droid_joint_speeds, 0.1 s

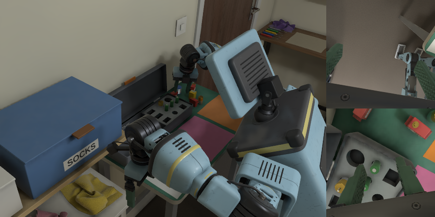R joints 141 43 -85 95 -88 103 -69, 576 -253 119, 14 -9 -99, -86 -50 -8, 46. L joints 40 126 14 101 129 -98 18, 405 450 231, 0 0 -100, 0 -100 0, 110. Torso joints 242. Base. Camera 112 1002 966, 33 -74 -59, -90 -44 6

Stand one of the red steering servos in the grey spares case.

[-0.04, 0.20, 0.04, 0.10, 0.09, 0.02, 0.55, 0.58, -0.01, 0.01, 0.01, 0.00, 0.00, 0.00, 0.00, 0.00, 0.000, 0.000, 0.000, 0.00]
